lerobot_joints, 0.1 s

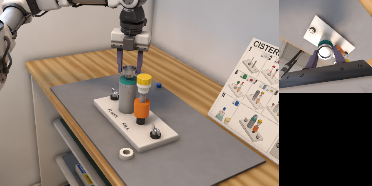R joints -62 102 75 116 73 98 74, 657 11 177, 0 0 -100, 76 -65 0, 47. Torso joints 597. Base. Camera 161 -782 595, 50 73 -47, 84 -53 7
{"j1.pos": -61.6, "j2.pos": 101.6, "j3.pos": 74.8, "j4.pos": 116.1, "j5.pos": 72.7, "j6.pos": 98.0, "j7.pos": 73.5, "grip.pos": 43, "t1.pos": 597.0, "forward.pos": 0.0, "left.pos": 0.0, "turn_left.pos": 0.0}

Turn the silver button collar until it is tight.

{"j1.pos": -61.6, "j2.pos": 101.6, "j3.pos": 74.7, "j4.pos": 116.2, "j5.pos": 73.0, "j6.pos": 98.1, "j7.pos": 102.4, "grip.pos": 40, "t1.pos": 596.2, "forward.pos": -0.1, "left.pos": 0.0, "turn_left.pos": 0.0}
